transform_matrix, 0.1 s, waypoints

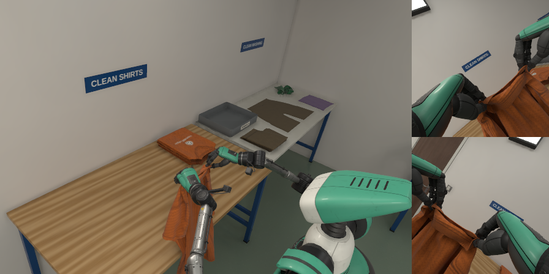R 590 -52 1190, 58 33 -75, 70 28 66, 0, tips 17 39 125, 22 52 126, 7 48 126, -13 47 121, -27 49 109. L 587 102 1188, 58 -31 -75, -71 25 -66, 0, tips 14 -38 124, 21 -52 126, 3 -50 125, -13 -47 121, -28 -49 109. Base. Camera -8 829 1964, 50 -70 -51, -76 -64 11
right matrix: -0.424 0.697 0.579 0.590 0.903 0.275 0.330 -0.052 0.071 0.662 -0.746 1.190; gripper: 0.000; thumb: 0.017 0.039 0.125; index: 0.022 0.052 0.126; middle: 0.007 0.048 0.126; ring: -0.013 0.047 0.121; little: -0.027 0.049 0.109
left matrix: -0.394 -0.711 0.583 0.587 -0.916 0.252 -0.311 0.102 0.074 -0.657 -0.750 1.188; gripper: 0.000; thumb: 0.014 -0.038 0.124; index: 0.021 -0.052 0.126; middle: 0.003 -0.050 0.125; ring: -0.013 -0.047 0.121; little: -0.028 -0.049 0.109
base: 0.000 0.000 0.000

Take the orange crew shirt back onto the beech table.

right matrix: -0.432 0.659 0.615 0.611 0.899 0.261 0.350 -0.052 0.070 0.705 -0.706 1.167; thumb: 0.019 0.072 0.109; index: 0.019 0.030 0.116; middle: 0.005 0.039 0.121; little: -0.027 0.050 0.109
left matrix: -0.394 -0.678 0.620 0.609 -0.916 0.239 -0.321 0.103 0.069 -0.695 -0.716 1.166; thumb: 0.019 -0.071 0.109; index: 0.019 -0.031 0.117; middle: 0.004 -0.042 0.121; ring: -0.012 -0.046 0.122
